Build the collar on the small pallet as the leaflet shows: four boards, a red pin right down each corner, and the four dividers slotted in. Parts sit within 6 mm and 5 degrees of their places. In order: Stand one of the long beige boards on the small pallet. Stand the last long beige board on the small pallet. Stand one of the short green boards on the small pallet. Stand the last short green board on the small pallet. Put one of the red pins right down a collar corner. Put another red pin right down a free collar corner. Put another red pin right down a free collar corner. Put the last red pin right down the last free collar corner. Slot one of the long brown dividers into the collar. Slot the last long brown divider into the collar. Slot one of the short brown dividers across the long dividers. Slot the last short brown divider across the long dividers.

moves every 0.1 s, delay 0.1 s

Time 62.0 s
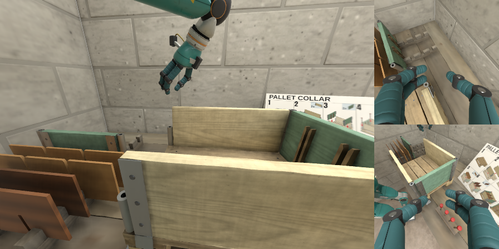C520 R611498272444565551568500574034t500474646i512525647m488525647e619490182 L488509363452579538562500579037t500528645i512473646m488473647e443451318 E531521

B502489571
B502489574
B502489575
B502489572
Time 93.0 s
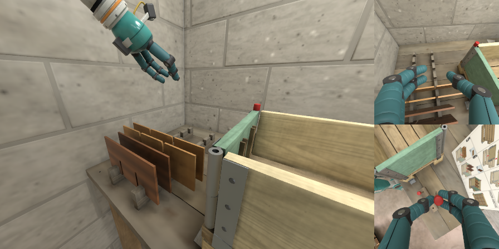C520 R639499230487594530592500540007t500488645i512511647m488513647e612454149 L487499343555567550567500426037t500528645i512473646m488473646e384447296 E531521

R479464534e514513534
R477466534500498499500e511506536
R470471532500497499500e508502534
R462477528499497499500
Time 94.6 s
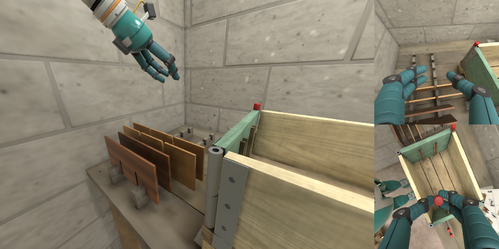C520 R564478269488596526585496553007t500488645i512511647m488513647e614455205 L487499343555567550567500426037t500528645i512473646m488473646e384447296 E531521

R449500514500498500500
R449500515500498500500
R448500515500497499500
R448500515500497499500
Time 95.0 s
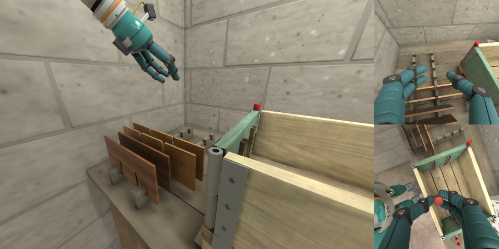C520 R542478275488596525583496556007t500488645i512511647m488513647e603451224 L487499343555567550567500426037t500528645i512473646m488473646e384447296 E531521

R449500514500498500500
R451500513500498500500
R457501512500498500500
R465502510500498500500
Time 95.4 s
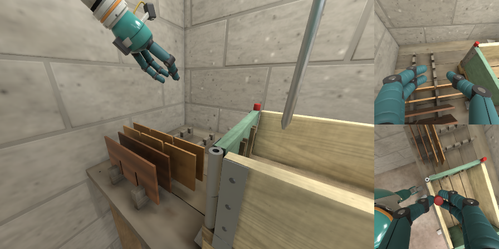C520 R520478282488596524581495559007t500488645i512511647m488513647e588447239 L487499343555567550567500426037t500528645i512473646m488473646e384447296 E531521

R476506507
R485509504500499500500
R492511502
R496509501
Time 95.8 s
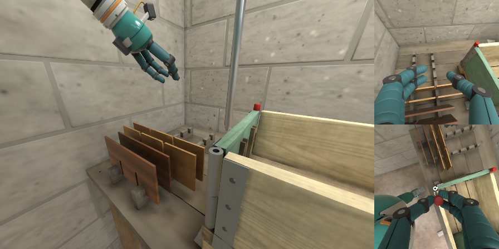C520 R510482285488597523580495560007t500488645i512511647m488513647e582448244 L487499343555567550567500426037t500528645i512473646m488473646e384447296 E531521

R499507500
R500506500
R500504500t500515493m500486494
R500503500
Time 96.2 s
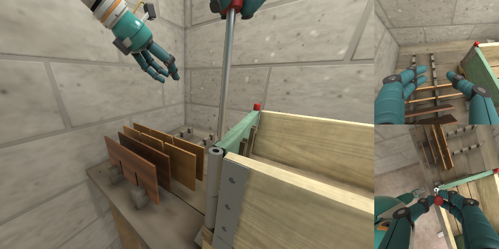C520 R509485285488597523580495560007t500488645i512511647m488513647e582450244 L487499343555567550567500426037t500528645i512473646m488473646e384447296 E531521

R500502500
R500502500
hold
hold
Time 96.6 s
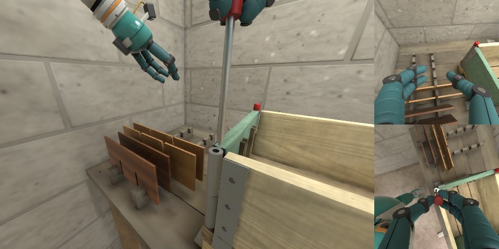C520 R509486285488597523580495560007t500488645i512511647m488513646e582450244 L487499343555567550567500426037t500528645i512473646m488473646e384447296 E531521

R500500500
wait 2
R499504501501500501500
R499508502502500501500
R500509501
